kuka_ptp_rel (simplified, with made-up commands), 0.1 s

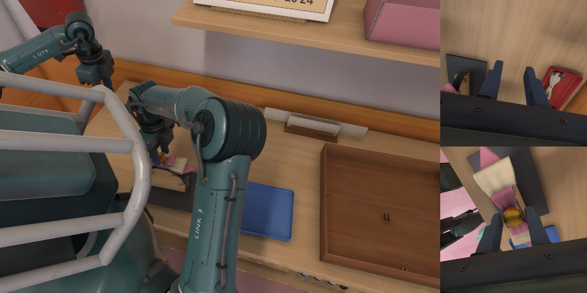R joints 138 -15 -117 89 -35 63 155, 323 135 174, -1 0 -100, 98 22 -1, 34. L joints 131 78 -108 109 -74 108 -34, 366 392 235, 0 0 -100, 92 40 0, 32. Torso joints 358. Base. Camera 43 -272 783, 51 37 -77, 60 -80 1

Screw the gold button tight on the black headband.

R: PTP_REL {A1 -1.23, A2 0.63, A3 1.16, A4 -0.15, A5 -1.85, A6 1.04, A7 -5.69}
R: GRIP(40.4)
